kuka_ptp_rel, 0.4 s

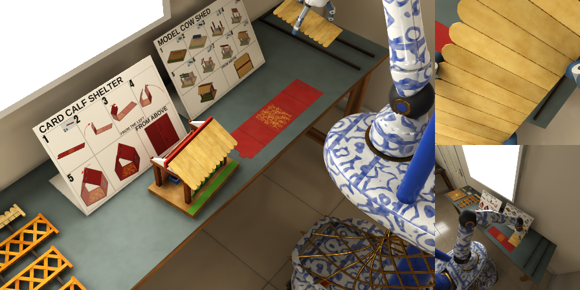R joints -1 20 -29 103 11 44 54, 516 -206 273, 22 -15 -96, 5 -99 16, 125, tips 0 -77 147, 56 37 149, -57 37 149. Torso joints 581. Base. Camera -197 1029 1207, 45 -49 -75, -74 -67 0

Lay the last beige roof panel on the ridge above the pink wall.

PTP_REL {A1 0.19, A2 0.02, A3 0.03, A4 -0.03, A5 0.13, A6 0.02, A7 -0.22}
GRIP(110.7)
SET_base({forward 23.0, left 101.5, turn_left -0.03})
